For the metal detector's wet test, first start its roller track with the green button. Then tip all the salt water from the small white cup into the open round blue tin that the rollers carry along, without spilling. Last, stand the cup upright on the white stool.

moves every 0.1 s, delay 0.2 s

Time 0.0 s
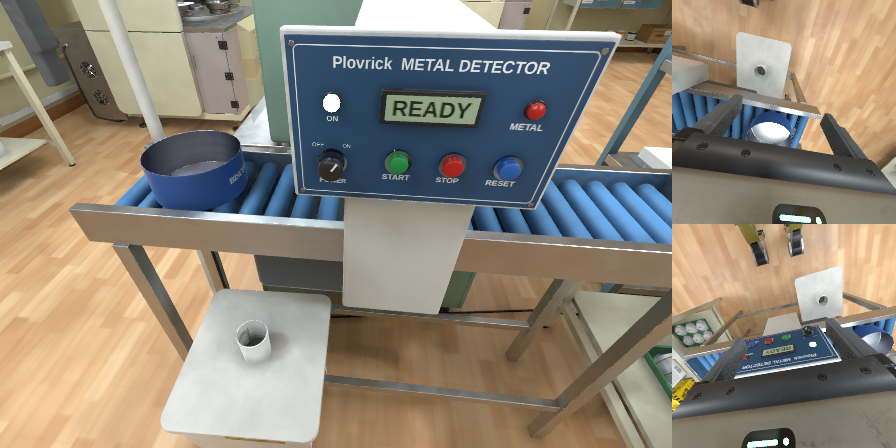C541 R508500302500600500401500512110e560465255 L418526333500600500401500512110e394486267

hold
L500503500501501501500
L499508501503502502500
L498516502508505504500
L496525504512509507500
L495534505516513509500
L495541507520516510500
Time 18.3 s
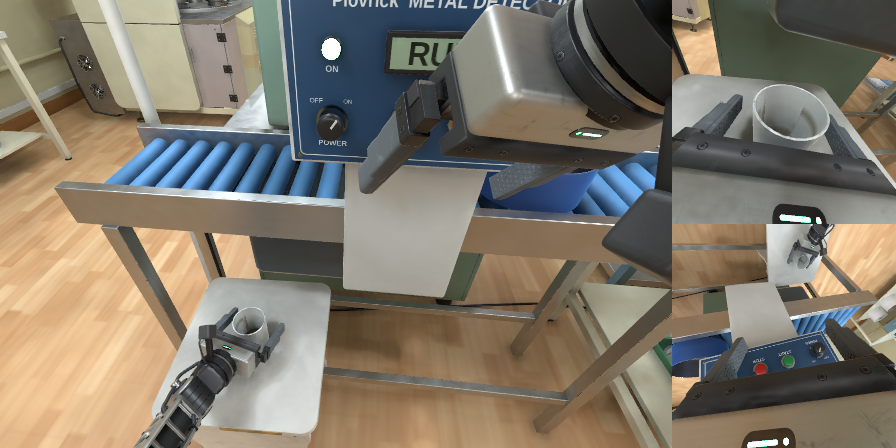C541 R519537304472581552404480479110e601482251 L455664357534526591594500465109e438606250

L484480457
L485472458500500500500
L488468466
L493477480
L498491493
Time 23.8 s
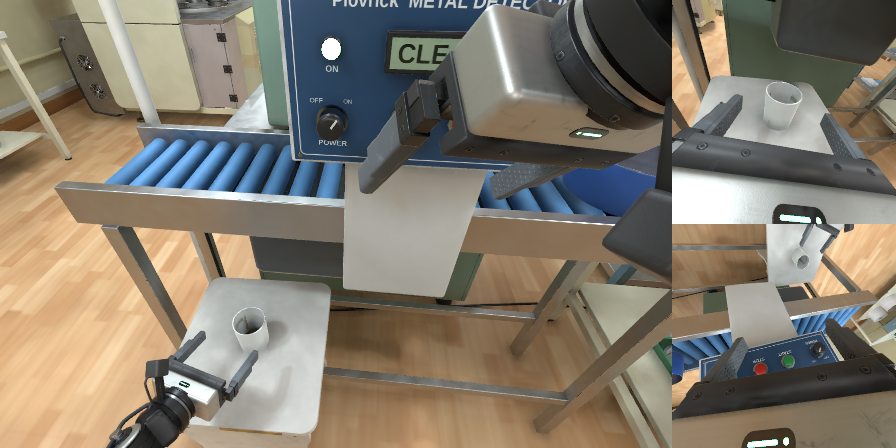C541 R519537304472581552404480479110e601482251 L447650334534526591594500465109e423602220

done
